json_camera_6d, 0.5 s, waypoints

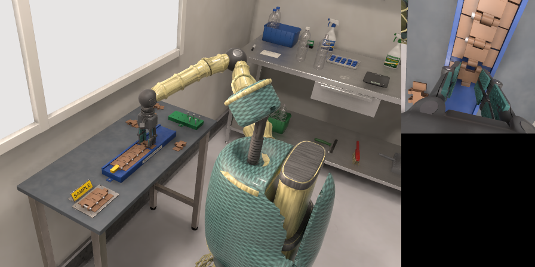R -259 33 1808, -9 83 55, -87 -33 36, 42. Base. Camera 1100, 9 -83 -55
{"arm": {"position": [-0.259, 0.033, 1.808], "rotation": [-0.479, 0.443, -0.758, -0.873, -0.333, 0.357], "gripper": 0.042}, "base": [0.000, 0.000, 0.000]}

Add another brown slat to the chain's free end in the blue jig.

{"arm": {"position": [-0.263, 0.038, 1.802], "rotation": [-0.479, 0.442, -0.758, -0.873, -0.331, 0.358], "gripper": 0.032}, "base": [0.000, 0.000, 0.000]}
